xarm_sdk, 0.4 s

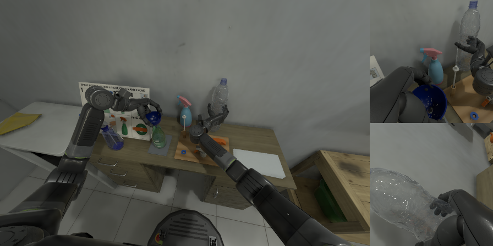R 664 -101 164, 100 0 5, 0 -100 3, 67, tips 18 6 126, 20 91 126, 4 85 126, -13 88 122, -28 106 101. L 479 195 216, -11 -50 -86, -97 25 -2, 61, tips 15 -8 124, 24 -82 125, 6 -86 125, -10 -43 56, -22 -42 51. Base. Head 7 44. Camera 102 12 611, 68 9 -73, 12 -99 -1
right.set_servo_cartesian([664.3, -100.5, 164.0, 33.6, -86.5, 146.3])
right.set_gripper_position(595)
right.move_thumb(17.6, 5.6, 125.9)
right.move_index(19.8, 91.0, 126.4)
right.move_middle(3.5, 84.6, 126.3)
right.move_ring(-12.7, 88.4, 122.1)
right.move_little(-28.0, 105.8, 101.2)
left.set_servo_cartesian([478.6, 194.7, 215.7, -178.4, -30.8, -105.4])
left.set_gripper_position(541)
left.move_thumb(14.6, -8.3, 124.3)
left.move_index(23.6, -82.4, 125.0)
left.move_middle(6.4, -86.5, 125.3)
left.move_ring(-10.2, -42.6, 56.0)
left.move_little(-21.8, -41.9, 50.7)
base.move(0.0, 0.0, 0.0)
head.move(6.9, 43.7)

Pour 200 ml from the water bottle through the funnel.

right.set_servo_cartesian([664.8, -100.8, 165.1, 34.8, -86.7, 145.1])
right.set_gripper_position(467)
right.move_thumb(17.4, 27.6, 125.9)
right.move_index(19.7, 79.8, 127.4)
right.move_middle(4.1, 72.4, 124.0)
right.move_ring(-12.7, 86.6, 122.1)
right.move_little(-28.1, 105.4, 101.5)
left.set_servo_cartesian([479.2, 194.6, 215.3, -178.4, -30.8, -105.4])
left.set_gripper_position(412)
left.move_thumb(15.0, -18.6, 124.1)
left.move_index(22.9, -77.9, 125.3)
left.move_middle(6.4, -80.7, 125.0)
left.move_ring(-10.6, -42.1, 55.8)
left.move_little(-21.4, -41.9, 50.5)
